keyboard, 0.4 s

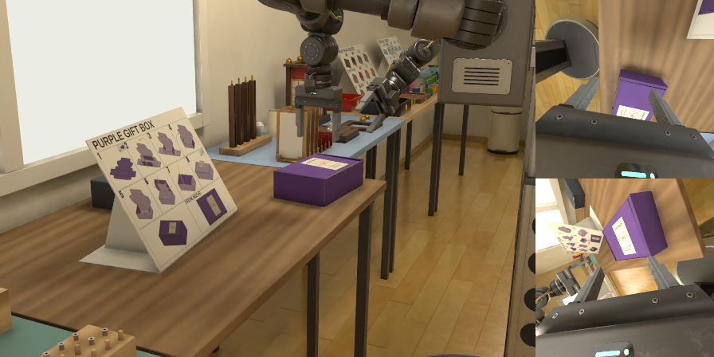R 285 359 1897, -62 59 -52, 45 81 38, 77. L 124 345 1619, 0 100 1, -85 -1 53, 88. Base. Camera 546, 0 27 96, 100 0 0

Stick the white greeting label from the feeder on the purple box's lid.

-
